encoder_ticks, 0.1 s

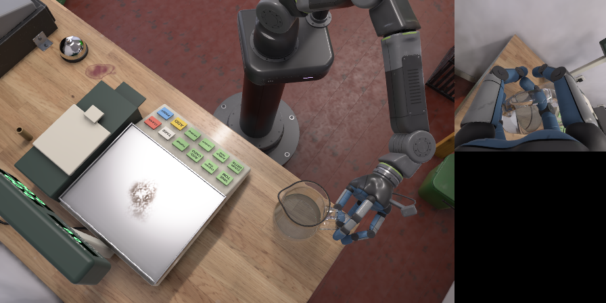R joints -50 39 -43 86 112 -50 22, 693 8 172, 65 -73 -19, -75 -67 1, 0, tips 0 -17 147, 16 0 147, -4 -9 130, -74 -10 145. Camera 785 -259 1013, -34 5 -94, 11 99 1
1475,2494,1564,3025,3322,1478,2296,0,0,-17,147,16,0,147,-4,-9,130,-74,-10,145

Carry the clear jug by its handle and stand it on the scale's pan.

1474,2497,1560,3009,3320,1453,2227,0,0,-16,146,15,0,147,5,-19,119,-68,1,147
